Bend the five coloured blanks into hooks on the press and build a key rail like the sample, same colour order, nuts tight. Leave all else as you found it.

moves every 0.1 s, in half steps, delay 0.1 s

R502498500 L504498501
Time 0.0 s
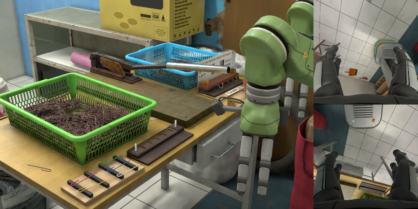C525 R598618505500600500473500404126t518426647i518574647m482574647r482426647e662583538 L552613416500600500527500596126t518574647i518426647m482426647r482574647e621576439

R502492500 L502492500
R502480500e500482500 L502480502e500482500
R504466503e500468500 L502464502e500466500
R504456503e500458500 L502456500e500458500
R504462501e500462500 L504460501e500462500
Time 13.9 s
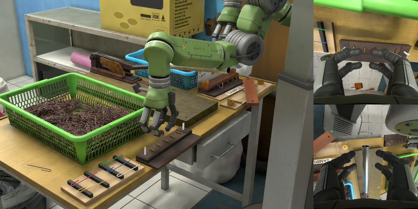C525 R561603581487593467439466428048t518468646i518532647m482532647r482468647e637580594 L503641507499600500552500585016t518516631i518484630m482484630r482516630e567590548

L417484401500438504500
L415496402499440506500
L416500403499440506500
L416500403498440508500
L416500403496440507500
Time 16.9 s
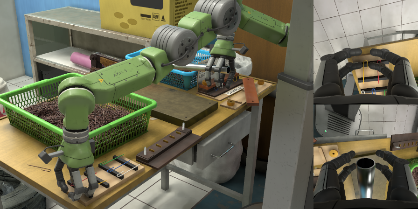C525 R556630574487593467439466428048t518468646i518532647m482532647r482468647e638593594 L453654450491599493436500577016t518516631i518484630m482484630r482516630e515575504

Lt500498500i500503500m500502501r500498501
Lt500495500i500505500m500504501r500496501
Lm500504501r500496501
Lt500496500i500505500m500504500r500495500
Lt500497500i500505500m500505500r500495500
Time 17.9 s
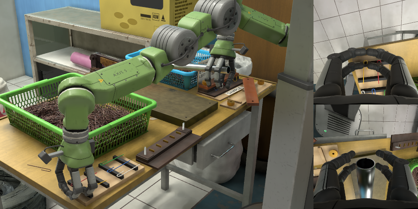C525 R556630573487593467439466428048t518468646i518532647m482532647r482468647e638593594 L453654450491599493436500577000t518507631i518494631m482489630r482511630e515575504

Lt500500498
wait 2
Rt500502500i500497500m500497500r500503500 L503486502
Rt500504500i500495500m500495500r500505500 L503466502
Rt500504500 L501436503499504502500
Rt500504500i500495500m500495500r500505500 L502418513500514500500e508488510
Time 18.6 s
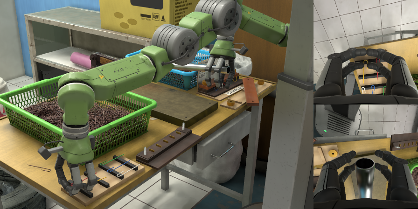C525 R555630573487593467439466428042t518471646i518529647m482529647r482471647e638593594 L453650450491599493436499577000t518508630i518495630m482489631r482511631e516575505

Rt500504500i500495500m500495500r500505500 L503414534500544500500e512496519
Rt500504500i500495500m500495500r500505500 L502422558501574498500
Rt500504500i500495500m500495500r500505500 L501436571501590498500
Rt500504500i500495500m500495500r500505500 L498448576501596498500
Rt500504500i500495500m500495500r500505500 L498464581501600498500
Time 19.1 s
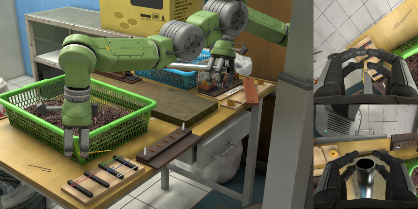C525 R556630573487593467439466428029t518477646i518522647m482522647r482478646e638593594 L453631462488599498484500599000t518508630i518495630m482489631r482511631e520574511

Rt500504500i500495500m500495500r500505500 L497474587501600498500
Rt500504500i500495500m500495500r500505500 L494486590501598498500
Rt500504500i500495500m500495500r500505500e500498500 L493494592501598498500e498514529
Rt500504500i500495500m500495500r500505500 L493500592501600498500e497514531
Rt500504500i500495500m500495500r500505500 L492500594501600498500e496510530
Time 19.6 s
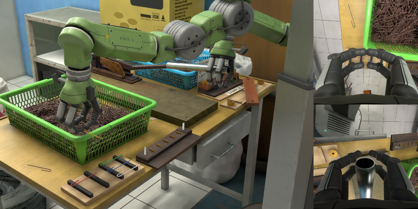C525 R556630573487593467439466428015t518483646i518515647m482515647r482485647e638592594 L452626484492599506565501576000t518508630i518495630m482489631r482511631e522576519

Rt500504500i500495500m500495500r500505500e498498499 L492500594501598498500e491510530
R502496501t500504500i500495500m500495500r500505500 L494500595501596498500
R504484505t500504500i500495500m500495500r500505500 L493500592501596498500
R507470511t500504500i500495500m500495500r500505500e495498501 L493500592501598498500e492498516
R504454512496500500500t500504500i500496500m500496500r500504500 L493500592501598498500
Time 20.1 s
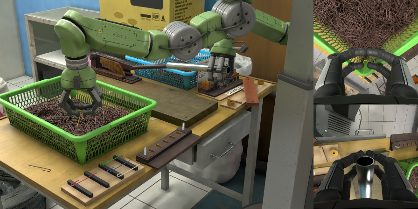C525 R556628574487593467439466428002t518490646i518507647m482508647r482492647e638592594 L449626508500600509600500498000t518508630i518495630m482489631r482511631e521579528

R500442512492500498500t500504501 L494500595500596500500
R497436510488500497500t500504500 L492498594502596501500
R494432506485502498500t500506497i500493497m500492496r500508496 L493500592502596501500
R491426506485502498500t500519489i500477486m500475485r500526485 L493498592502596501500
R489426507485502498500t500530480i500464472m500461471r500540470 L493498592500596500500
